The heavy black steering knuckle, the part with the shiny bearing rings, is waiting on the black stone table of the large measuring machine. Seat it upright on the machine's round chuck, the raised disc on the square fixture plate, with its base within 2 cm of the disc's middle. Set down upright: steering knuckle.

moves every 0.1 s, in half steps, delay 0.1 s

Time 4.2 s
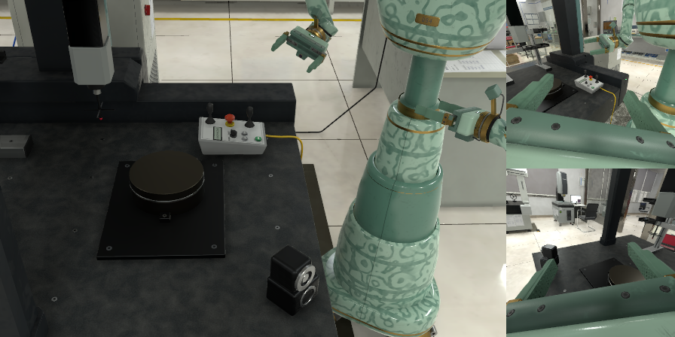C536 R533672624450507413417468545110e543608710 L612666551429507570569527567110e694635564

hold
R501496487501502498500
R502492468504502493500
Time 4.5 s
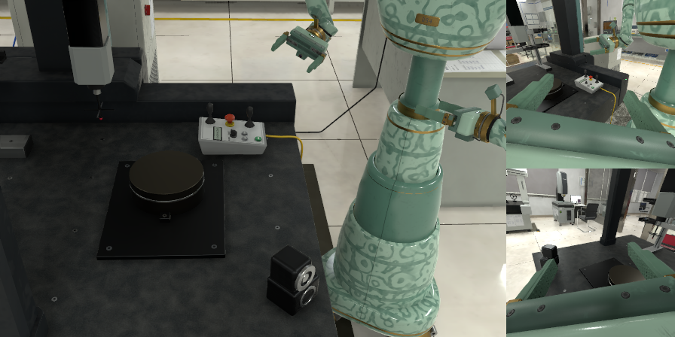C536 R533672624450507414417468545110e543608710 L612666551429507570569528567110e694635564

R501486443506504490500
R502480423510506488500
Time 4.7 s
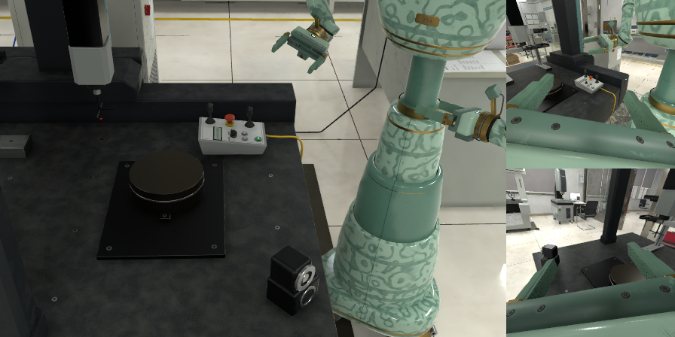C536 R533671620450510414416470546110e543609709 L612666551429507570569528567110e694635564

R503478410512508484500
R504476405514508483500
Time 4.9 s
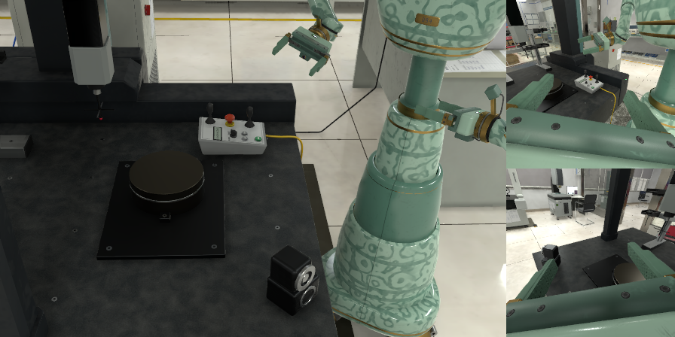C536 R533669610448516416416472547110e543611708 L611666551429507570569528567110e694635564

R502476404514508483500
R503476402512508481500
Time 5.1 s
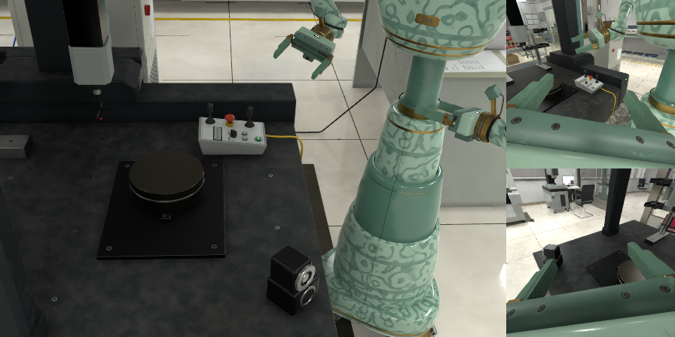C536 R533667603446522418416475548110e544615705 L611666551429507570569528567110e694635564

R505476403512508481500
R505476403514508483500
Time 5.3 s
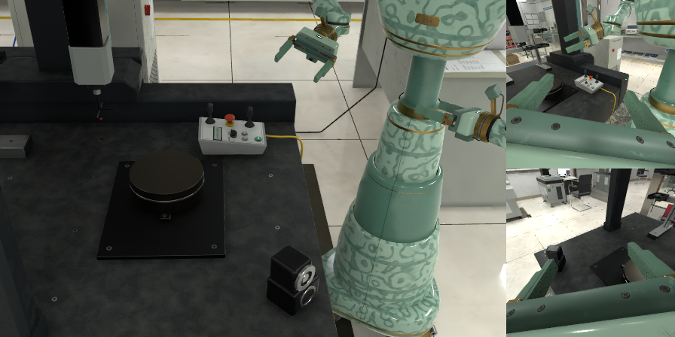C536 R534663589445530422417479551110e546620700 L611666551429507570569528567110e694635564

R505476403515508481500
R507476404515508481500e495546397
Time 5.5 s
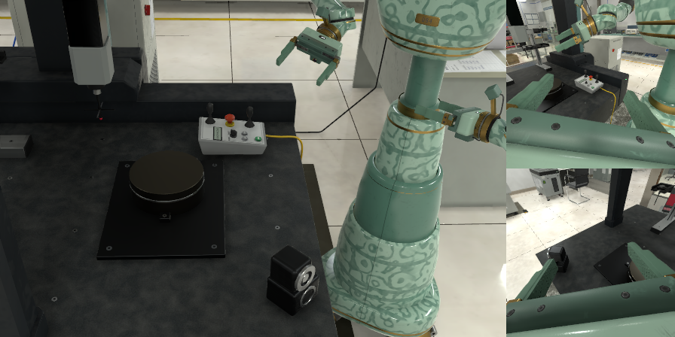C536 R534661579444537426417482553110e547626691 L611666551429507570569528567110e694635564

R507476404514508483500
R505476403514508483500
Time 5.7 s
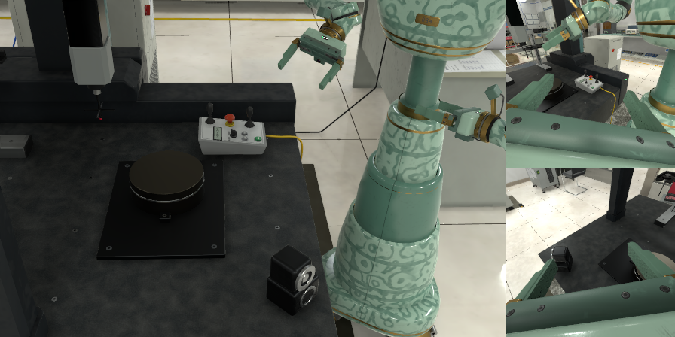C536 R535658568445545430418485555110e547632680 L611666551429507570569528567110e694635564

R505474403512508481500
R507474404512506481500
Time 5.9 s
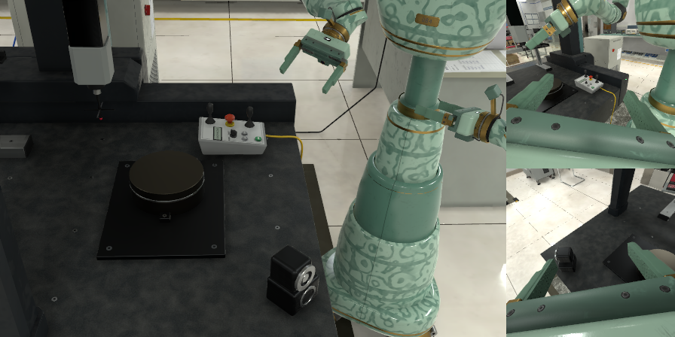C536 R535655558446551434419488557110e548635667 L611666551429507570569528567110e694635564

R507474404514508483500
R505472403514508483500
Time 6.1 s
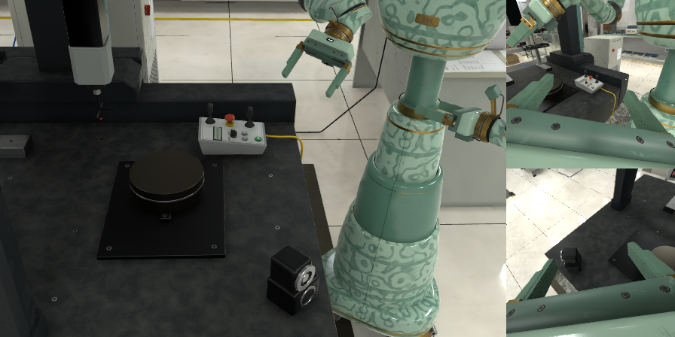C536 R536653547448558438420491559110e549637654 L612666551429507570569528567110e694635564

R505472403511508483500e506474376
R504472405511508483500
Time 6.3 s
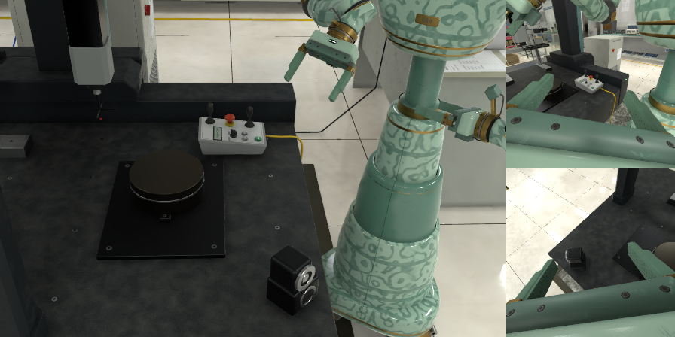C536 R537650536450564442421493561110e551636640 L611666551429507570569528567110e694635564

R503472407511510483500
R504472405512510481500
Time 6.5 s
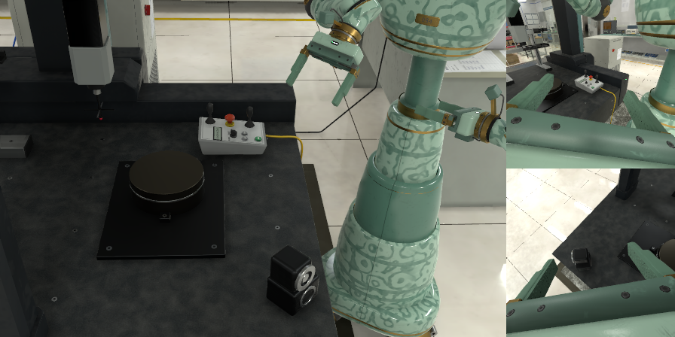C536 R537647526452570447422495563110e552632627 L611666551429507570569527567110e694635564

R504472405511508483500
R503474410511508483500
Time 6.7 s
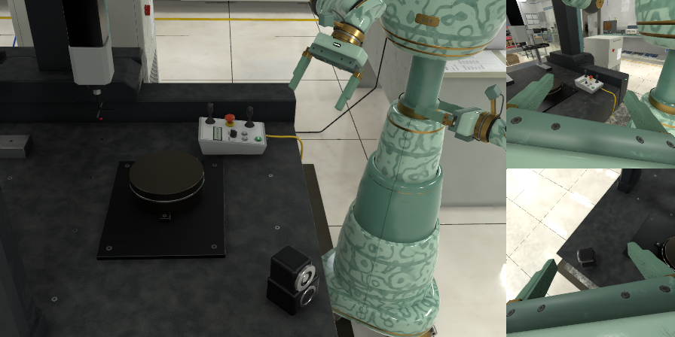C536 R538644515456576452425497566110e554626614 L611666551429507570569528567110e694635564

R502478423509508487500
R502482442506506490500
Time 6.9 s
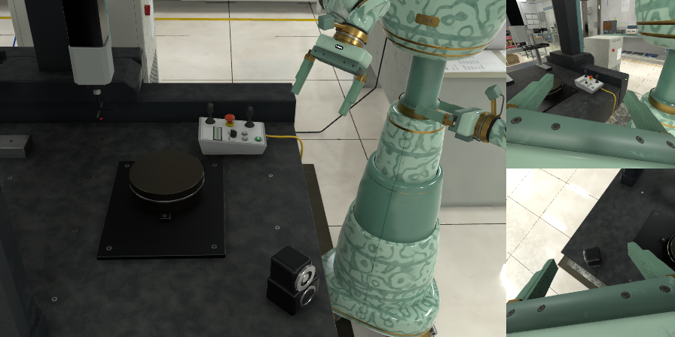C536 R539642506459580456426499568110e557618602 L612666551429507570569528567110e694635564

R500488467504504493500
R499496487
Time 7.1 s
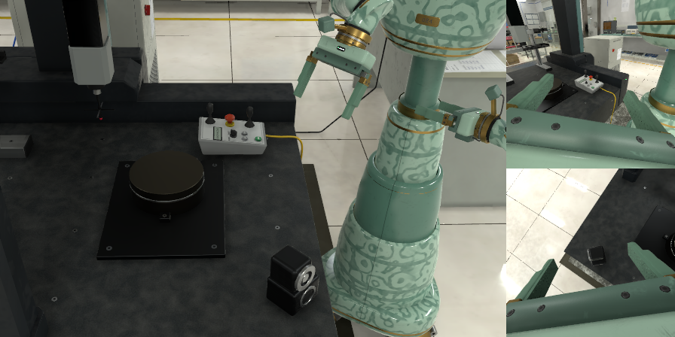C536 R539640500461583459427500569110e560610595 L612666551429507570569527567110e694635564

hold
hold
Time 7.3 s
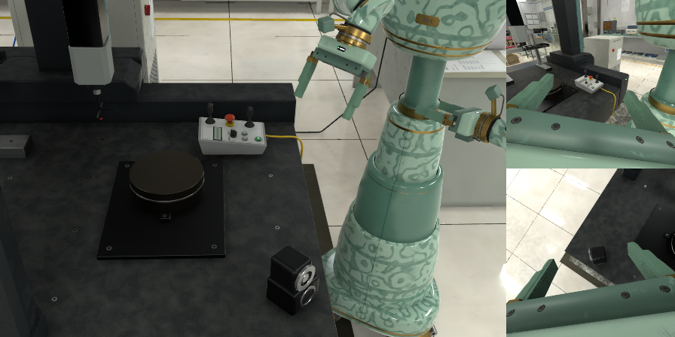C536 R539640499462583460428500569110e561608592 L612666551429507570569528567110e694635564

hold
R499500502
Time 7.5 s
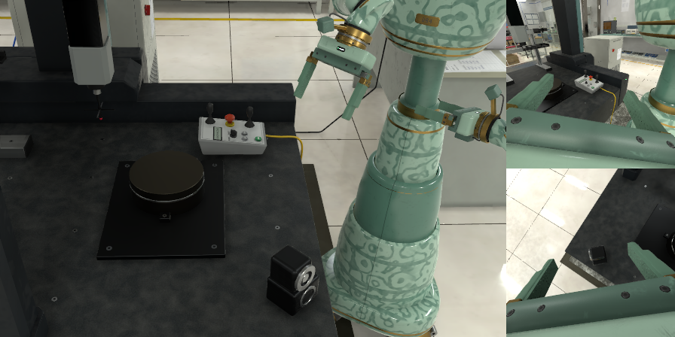C536 R539640499462583460428500569110e561608593 L611666551429507570569528567110e694635564

hold
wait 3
R499502502e492502502 L502502501
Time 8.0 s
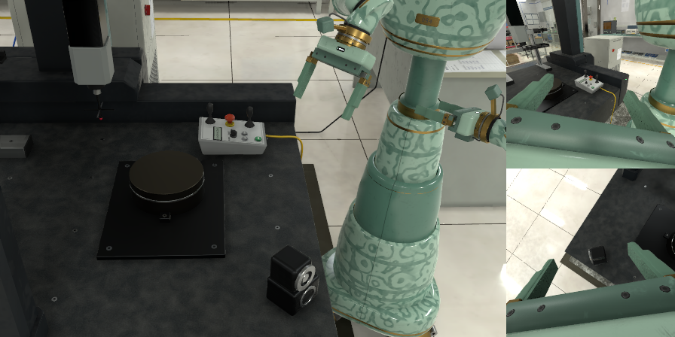C536 R539640499461583460428500569110e561608593 L611666551429507570569528567110e694635564

R499510502e492510502 L502510501e506506494
R499518502e497518501 L500518500e509512489
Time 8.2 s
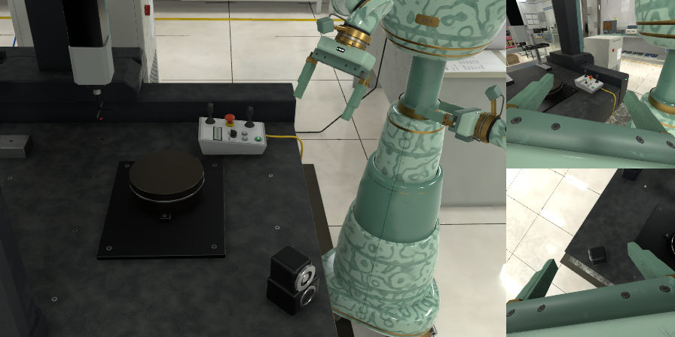C536 R539640499461583460428500569110e560608593 L612667551429507570569528567110e694635564

R499526502e500526500 L500524500e506520490
R500530500e500534500 L500530500e507528493
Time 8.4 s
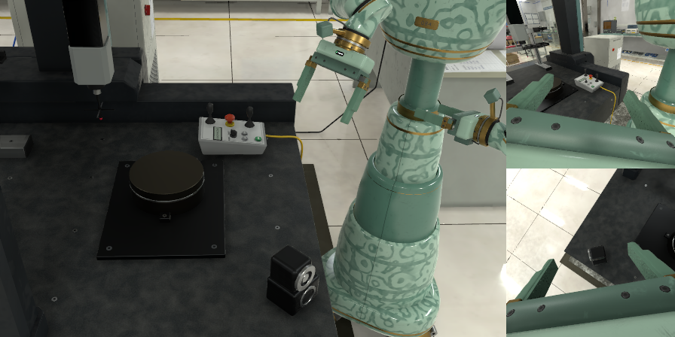C536 R539643500461583460428500569110e560610593 L612669551429507570569528567110e695636563

R502536501e498540499 L500538500e507536493
R502544501e500544500 L501544503e504540493
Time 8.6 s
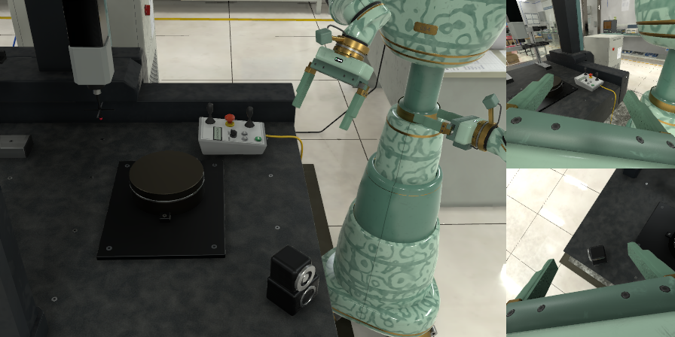C536 R539647499462583460428500569110e560613593 L612673551429507570569528567110e695639562

R499550502e502546501 L499548502e500538493
R500550500e502544501 L500550500e498538492
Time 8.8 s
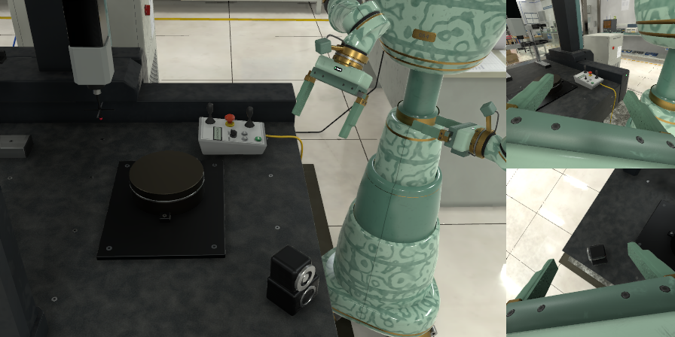C536 R539652500461583460428500569110e560618593 L612678551429507570569528567110e696643561

R500546500e500544500 L500546500e500540496
R500540500e498544499 L502542501e504540498
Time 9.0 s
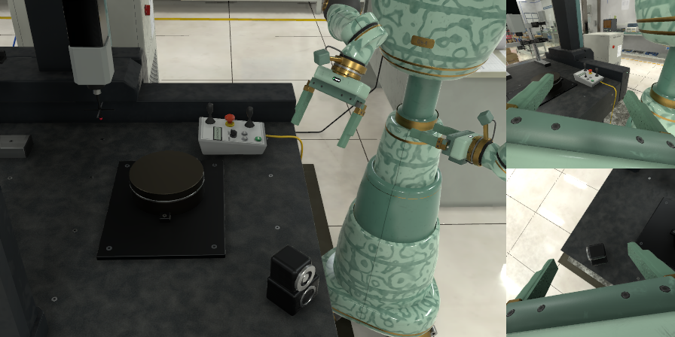C536 R539658500461583460428500569110e560623593 L612684551429507570569528567110e695647560

R499538502e498544499 L502540501e505540496
R499540502e498544499 L502540501e503540495
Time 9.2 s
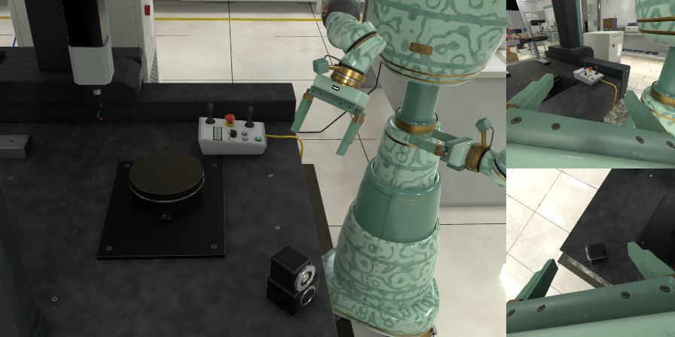C536 R539662499461583460428500569110e560628593 L612688551429507570569528567110e696652560

R502542501e498544499 L500542500e502540497
R502542501e498544499 L499542502e500540496
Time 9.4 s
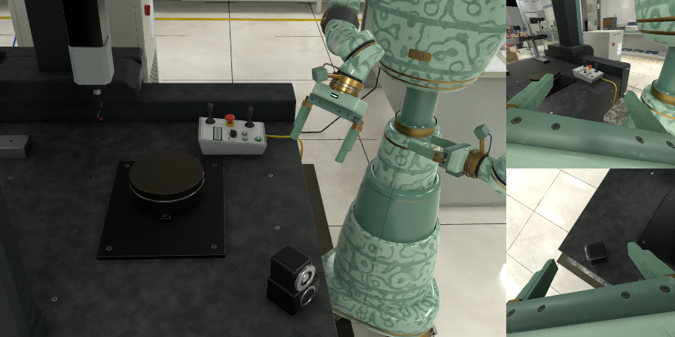C536 R539667500461583460428500569110e560633593 L612693551429507570569528567110e696656559

R500540500e498544499 L499540502e502540497
R500538500e498544499 L500538500e505540496
